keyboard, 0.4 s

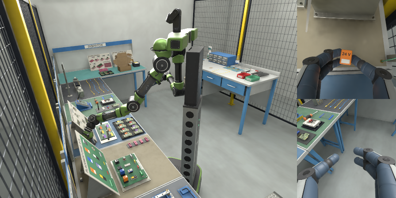R -6 793 2027, -67 57 48, 58 0 81, 30, tips 0 -24 145, 12 23 146, -12 23 146. L -499 958 1132, 15 84 -52, -93 -5 -35, 14, tips 0 15 144, 12 -16 146, -12 -16 146. Base. Camera 1866, -2 43 90, 100 5 0

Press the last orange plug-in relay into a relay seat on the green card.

L> d39 r27 w33 i13 q29 j17 x14
